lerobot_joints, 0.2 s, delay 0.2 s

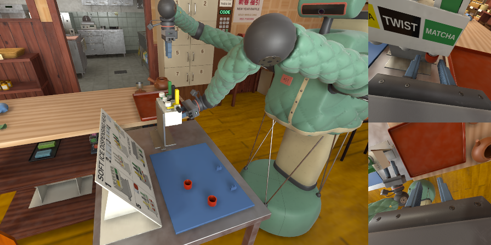R joints 120 70 -98 116 -72 104 -124, 624 -408 323, 0 0 -100, -15 -99 0, 36. L joints 110 -1 -125 116 26 -89 -48, 695 -198 78, 95 -10 -30, -10 -99 0, 41. Torso joints 444. Base. Camera 993 563 519, -37 -78 -50, -91 42 1
{"right_j1.pos": 120.2, "right_j2.pos": 69.6, "right_j3.pos": -97.7, "right_j4.pos": 115.9, "right_j5.pos": -71.8, "right_j6.pos": 103.9, "right_j7.pos": -123.7, "right_grip.pos": 33, "left_j1.pos": 110.0, "left_j2.pos": -1.2, "left_j3.pos": -125.1, "left_j4.pos": 116.5, "left_j5.pos": 26.3, "left_j6.pos": -89.2, "left_j7.pos": -48.2, "left_grip.pos": 37, "t1.pos": 444.4, "forward.pos": 0.0, "left.pos": 0.0, "turn_left.pos": 0.0}

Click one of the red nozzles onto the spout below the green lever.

{"right_j1.pos": 120.2, "right_j2.pos": 69.6, "right_j3.pos": -97.7, "right_j4.pos": 116.0, "right_j5.pos": -71.9, "right_j6.pos": 103.9, "right_j7.pos": -123.6, "right_grip.pos": 33, "left_j1.pos": 108.3, "left_j2.pos": -5.6, "left_j3.pos": -131.1, "left_j4.pos": 114.5, "left_j5.pos": 16.2, "left_j6.pos": -98.6, "left_j7.pos": -42.1, "left_grip.pos": 37, "t1.pos": 445.1, "forward.pos": 0.0, "left.pos": -0.2, "turn_left.pos": 0.0}
